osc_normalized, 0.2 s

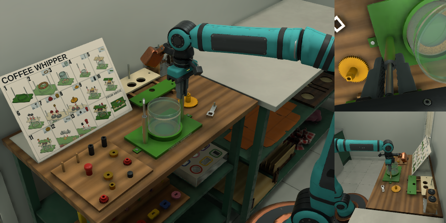R 542 242 126, 0 0 -100, -21 98 0, 17. Base. Camera -349 951 847, 66 -48 -58, -58 -81 0

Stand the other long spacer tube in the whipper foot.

[-0.002, 0.000, 0.002, -0.003, 0.001, -0.014, 0.46, 0.000, 0.000, 0.000]
